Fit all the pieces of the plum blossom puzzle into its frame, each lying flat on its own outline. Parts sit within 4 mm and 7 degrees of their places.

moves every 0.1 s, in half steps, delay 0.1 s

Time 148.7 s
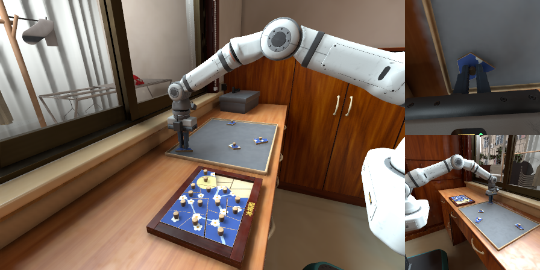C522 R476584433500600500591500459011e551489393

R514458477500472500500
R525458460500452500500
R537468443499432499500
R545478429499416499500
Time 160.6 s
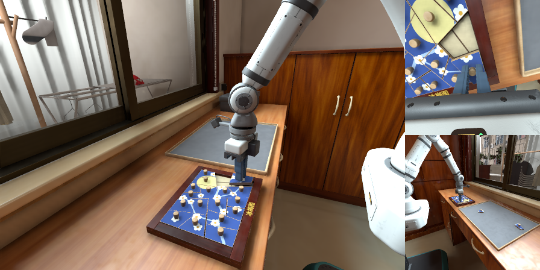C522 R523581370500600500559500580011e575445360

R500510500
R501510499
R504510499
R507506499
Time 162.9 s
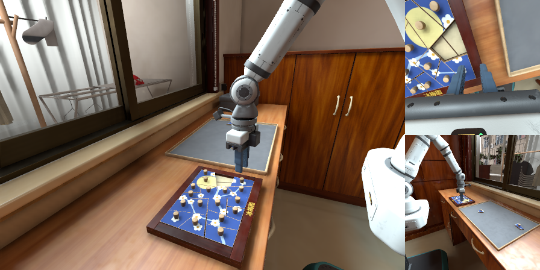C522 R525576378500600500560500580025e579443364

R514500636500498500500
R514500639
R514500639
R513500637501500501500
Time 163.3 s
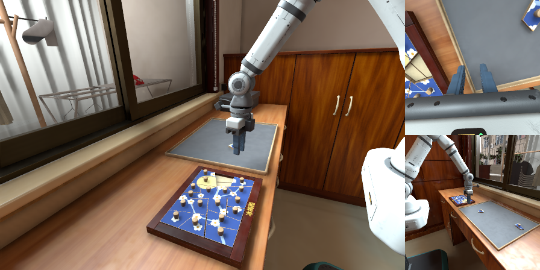C522 R527576405500600500559500581025e581445377

R511502639501498501500
R513500640
R513500640
R514500639
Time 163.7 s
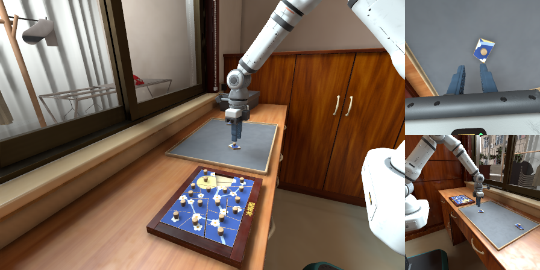C522 R530576433499600500558501581025e582451391

R513500637501498501500
R513500637
R514500639
R514502639503500500500
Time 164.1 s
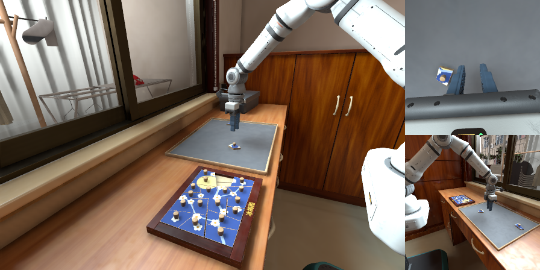C522 R532575457499600500557501582025e583460405

R513500640
R511500639503498503500
R511502636
R513508632501498501500
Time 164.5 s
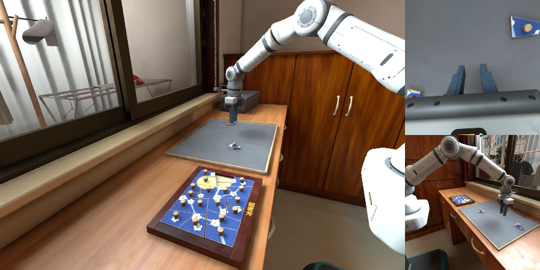C522 R535575489498600501557500582025e584475420

R511514610
R507522586
R503522551
R501518524
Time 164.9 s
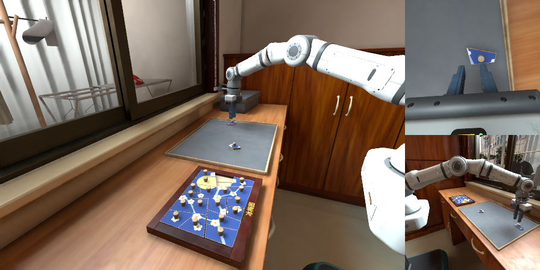C522 R538578511498600501556501583025e585498432

R500508508
hold
hold
hold
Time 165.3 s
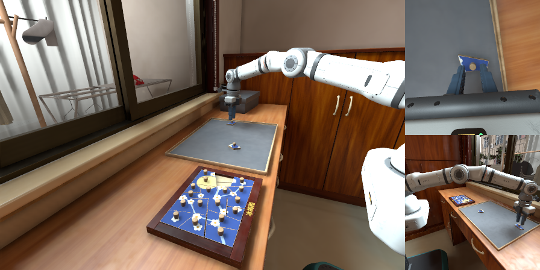C522 R538581514498600501556500583025e585505434

hold
hold
R501506499
R501510499
R503516500
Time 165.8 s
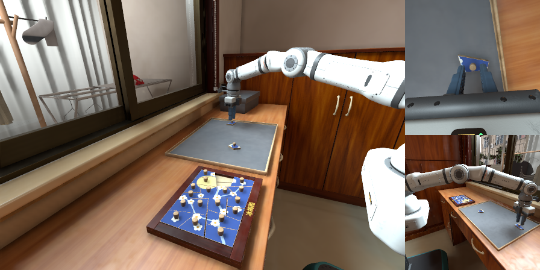C522 R538581514498600501556500583025e585504434

R501520501
R500520500
R500514500
R500508500
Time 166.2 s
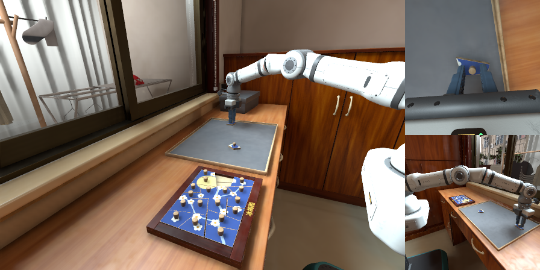C522 R538585514498600501556500583025e585506435

hold
R500500500
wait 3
R500500500500500500475
hold
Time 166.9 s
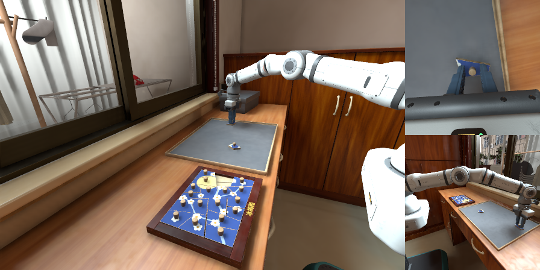C522 R538586514498600501556500583025e585507435

hold
hold
hold
hold
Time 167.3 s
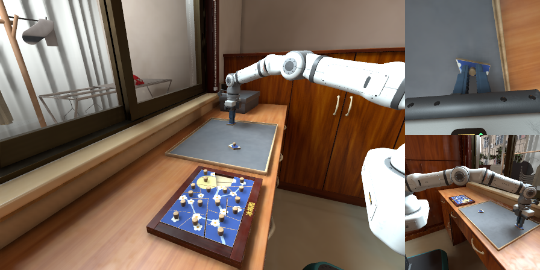C522 R538586514498600501556500583011e585507435

R501498499
R501490499
R500480497
R499468490500502500500
R496460476500506500500
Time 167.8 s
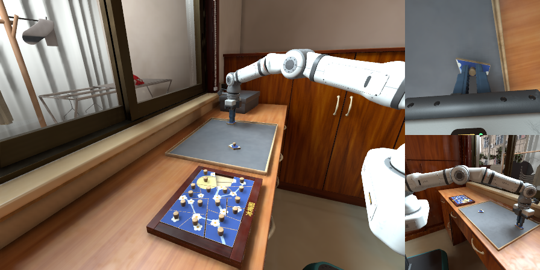C522 R538585514498600501556500583011e585505434

R490456448500512500500
R483460418500518500500
R477472390499524499500
R477484376499528499500
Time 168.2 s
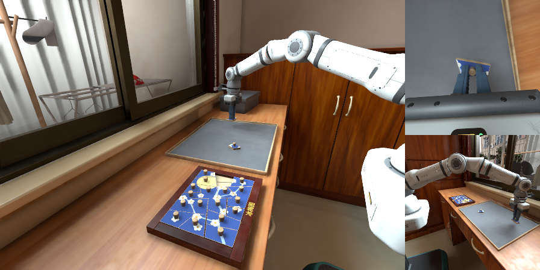C522 R536576505498600502562500578011e584489428

R476494369497530500500
R474498367497532500500
R474500367497532500500
R474500367499530499500
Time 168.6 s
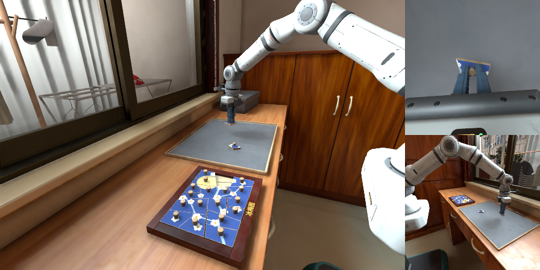C522 R531574479498600502577501564011e582470415

R474498367499530499500
R474498367499530499500
R474500367497532500500
R474500367497532500500
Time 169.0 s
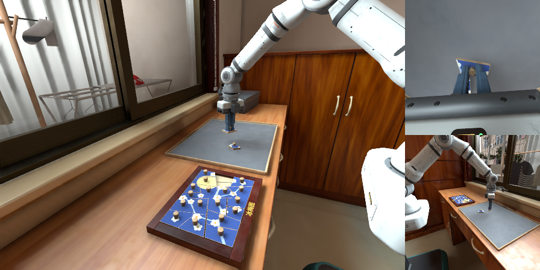C522 R526574453499600502589500546011e580459401

R474500367497530500500
R473498369499530499500
R474498370499530499500
R474498370499532499500
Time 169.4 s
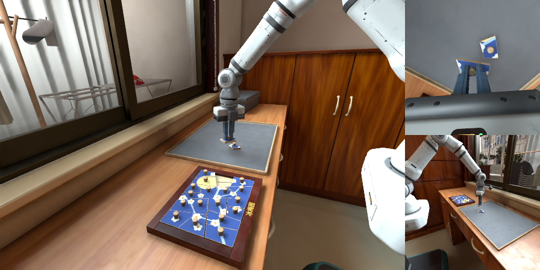C522 R520574426499600501597501526011e578452387

R476500369497532500500
R476500369499530499500
R474500373499530499500
R474500381499528499500
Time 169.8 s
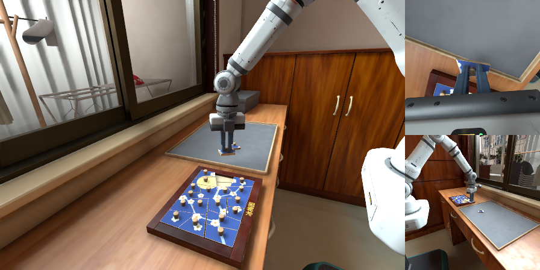C522 R515574399500600501600500504011e575448374

R480506404499522501500
R487514431499516501500
R494522463
R496526484499504499500
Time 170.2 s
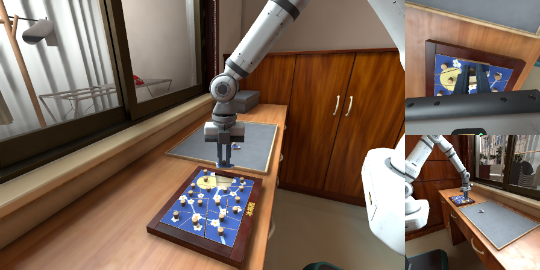C522 R511576379500600500599500488011e572448364

R499524496
R500518500
R501510501
hold
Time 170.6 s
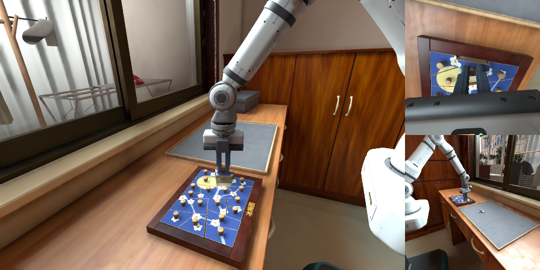C522 R511580377501600500599499486011e569450364

hold
hold
R500500500503500503500
R499502499504500504500
R499506499506500503500
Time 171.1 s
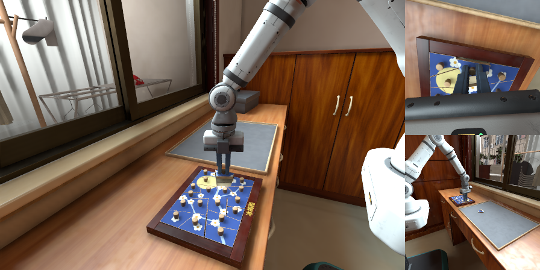C522 R511581377500600500599500486011e569450364

R500510500
R501512501
R500508503
R499506501
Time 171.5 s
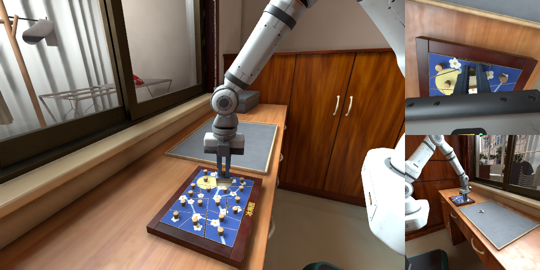C522 R511583377499600503599502486011e568451363

R499506501
hold
hold
R500502500500500500515
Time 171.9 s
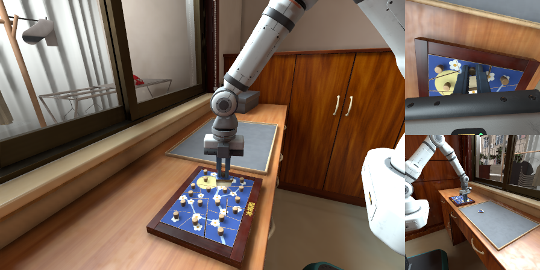C522 R511584377499600503599502486011e568452364

hold
hold
hold
R500498500
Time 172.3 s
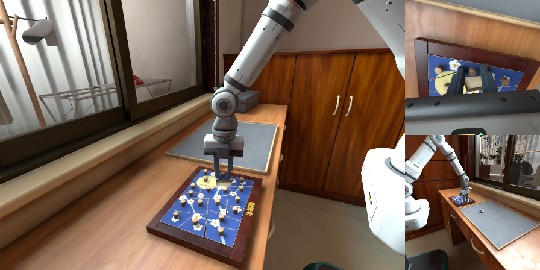C522 R511584377499600503599502486026e568452364

R500490500
R500480503
R504470510500502500500
R507464524500504500500
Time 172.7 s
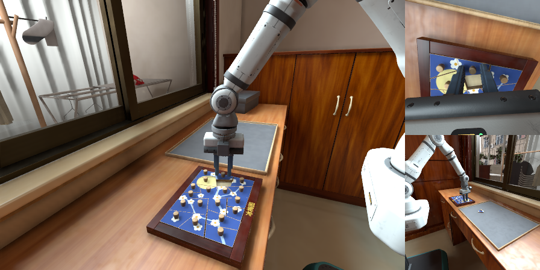C522 R511582378499600503599502486026e569451364

R516468552500508500500
R526476582499512501500
R535488609497514500500
R540496624499516499500
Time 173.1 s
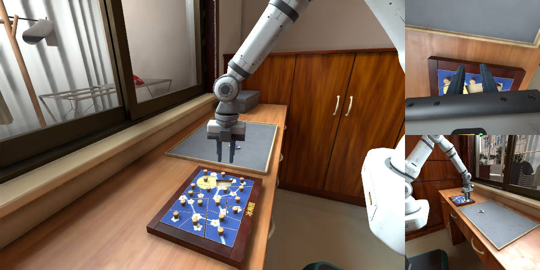C522 R514576390498600502598502480026e574448368

R540500633499518499500
R540502633499518499500
R541504631499518499500
R538508623499516499500
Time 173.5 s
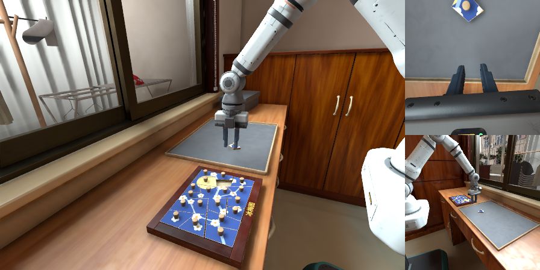C522 R522576416499600500595501468026e578449381

R531514602500514500500
R524520578500510500500
R516520544501506499500
R507516521
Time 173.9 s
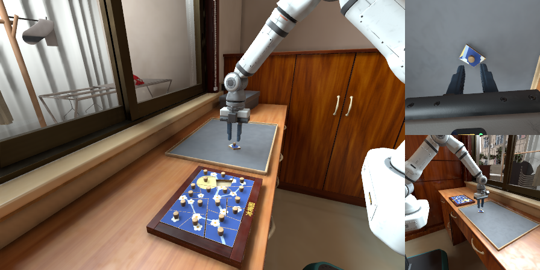C522 R529579436499600499592500460026e580454393

hold
R500502500
hold
hold
hold
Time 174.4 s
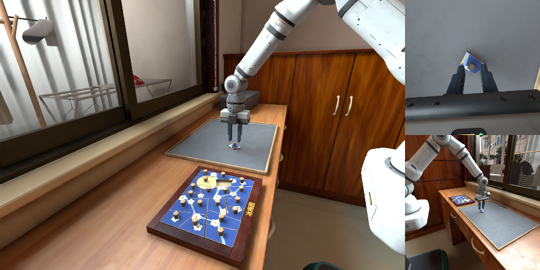C522 R529581437500600500591500459026e579455395

R500506500
R500510500
R500518500
R500520500
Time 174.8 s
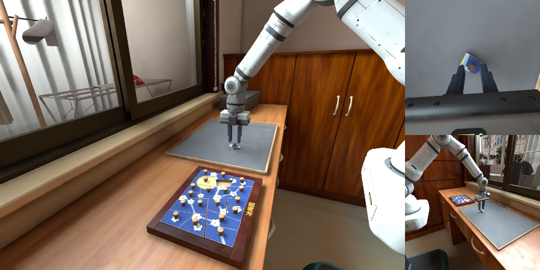C522 R529582437500600500591500459026e579456395

R500520500
R500516500
hold
hold
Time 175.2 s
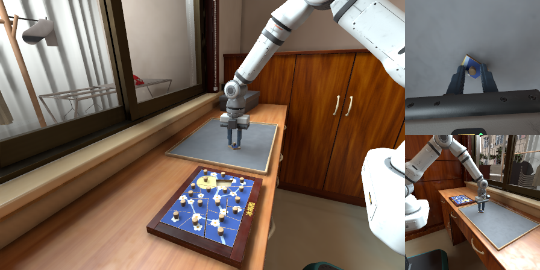C522 R529586437500600500591500459026e577458397

hold
R500500500500500500474
hold
hold
hold
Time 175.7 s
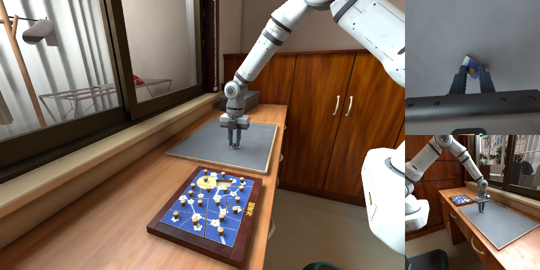C522 R529586437500600500591500459016e577458397

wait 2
R500498500
R500490500
R500480497
R499468490500496500500
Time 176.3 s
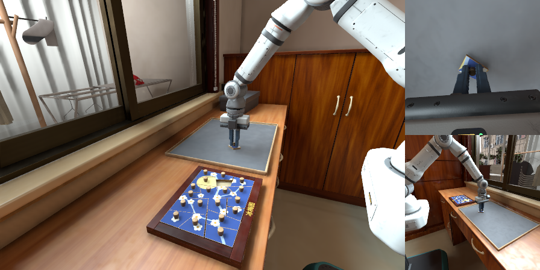C522 R529585437500600500591500459011e577458397

R494460477500490500500
R486458449500478500500
R479460422500466500500
R473472397500456500500
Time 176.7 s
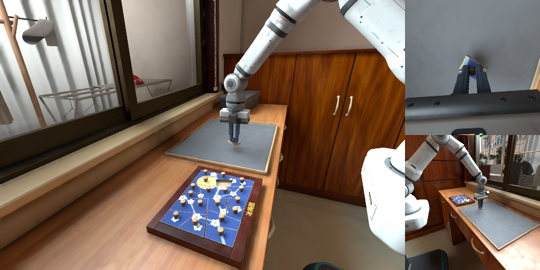C522 R527578432500600500594500466011e579453392

R469484381499448499500
R465496374497446500500
R465498374499444501500
R467500374499444501500
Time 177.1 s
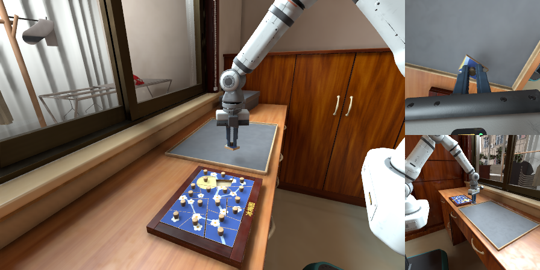C522 R521574410500600500600500500011e578448379

R467500374500444500500
R466500378499448499500
R467500385497450500500
R474506410499460501500
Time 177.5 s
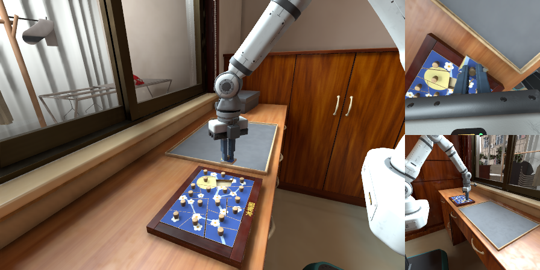C522 R514574384500600501593499537011e575447366

R482514434499470501500
R490522465500484500500
R496526484
R499524496
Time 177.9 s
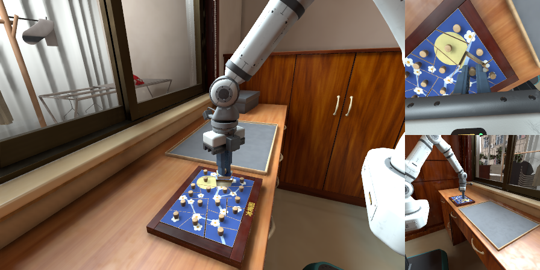C522 R510577370500600500582500557011e571448360

R500518500499500501500
R500510500
hold
hold
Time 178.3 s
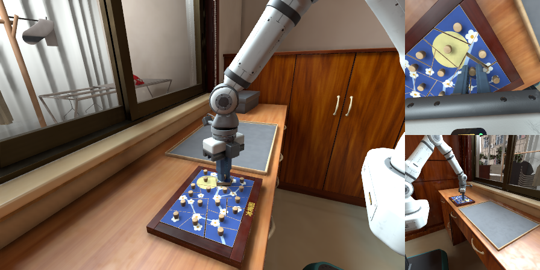C522 R510581369500600500582500557011e569450360

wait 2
R501502501
R501506501
R500510500
R500510500
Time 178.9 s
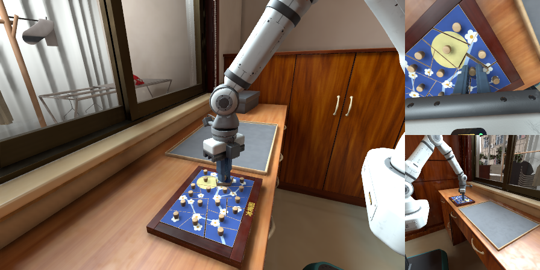C522 R510581369500600500582500557011e569450360

R500510500500498500500
R500508500
R500506500
hold
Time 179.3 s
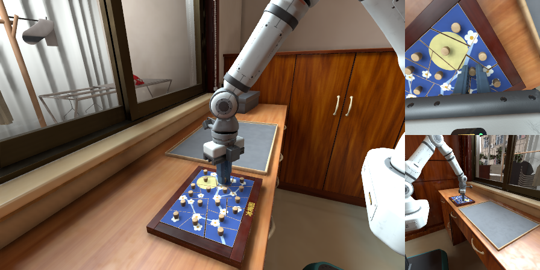C522 R510584369500600500581500558011e567451360

hold
hold
R500500500500500500515
hold
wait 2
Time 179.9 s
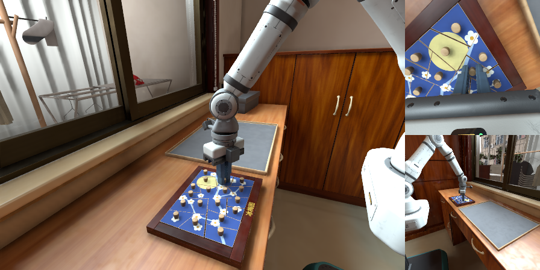C522 R510584369500600500581500558015e567452360

hold
hold
R500494500
R501486499
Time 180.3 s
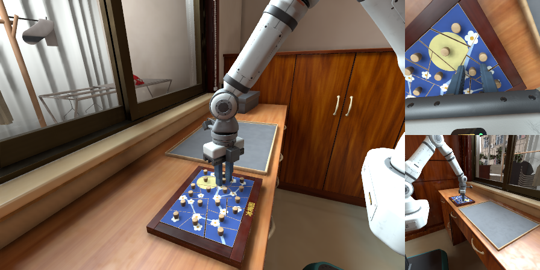C522 R510584369500600500581500558026e567452360

R501468499
R503450500
R513434499
R527424496
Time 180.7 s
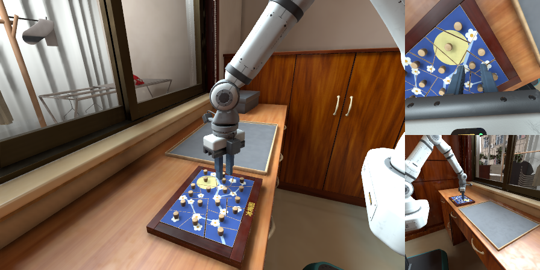C522 R511577369499600500582500558026e571449360

R544418493
R555416490
R562422489
R562428489
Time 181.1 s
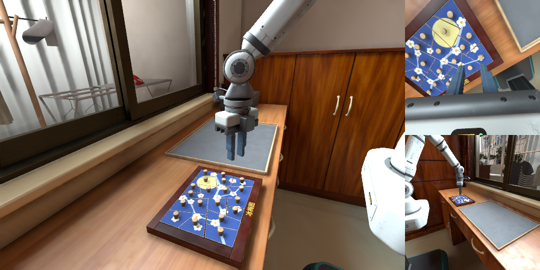C522 R518562368499600500582501558026e585439357

R554442491
R540458494
R524478496
R508490497
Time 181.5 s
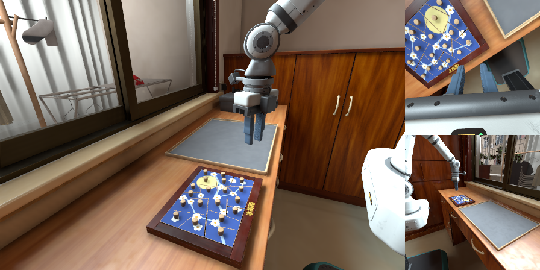C522 R530550366499600500582501558026e600432355

hold
hold
hold
hold
